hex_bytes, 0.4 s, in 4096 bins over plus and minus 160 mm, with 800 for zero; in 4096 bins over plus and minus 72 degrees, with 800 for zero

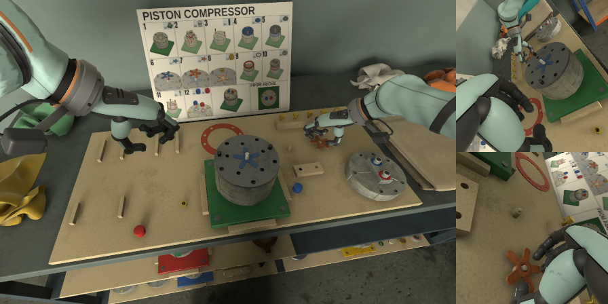R 256 439 391, 0 100 0, -89 0 45, 21, tips 14 16 91, 14 63 92, 5 37 62. L -120 262 221, 0 100 0, -89 0 -46, 10, tips 15 -23 91, 14 -55 92, 5 -36 62. Base. Head -1 37. Camera 459, 0 78 63, 100 0 0

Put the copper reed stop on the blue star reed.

800800800800800800D4C80083F8008007C1800800800800800800800800800800E00800800800800800800800800800800800800800800
